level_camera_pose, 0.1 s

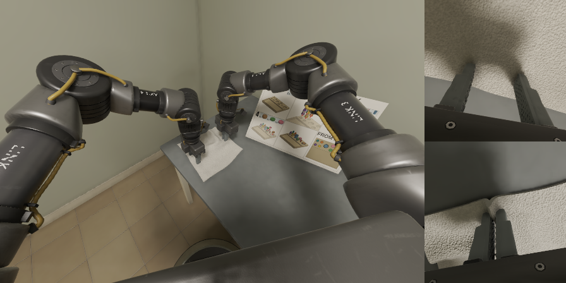R 65 539 498, 0 100 0, 62 0 -79, 4. L -79 538 379, -1 100 1, 62 1 -79, 48. Base. Head -11 49. Camera 555, 0 75 66, 100 0 0
R516635374500600500562500421004 L480634345499600501562501421048 B500500500 E500500

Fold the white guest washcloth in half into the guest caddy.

R516635375500600500562500421000 L480636345499600500562501421049
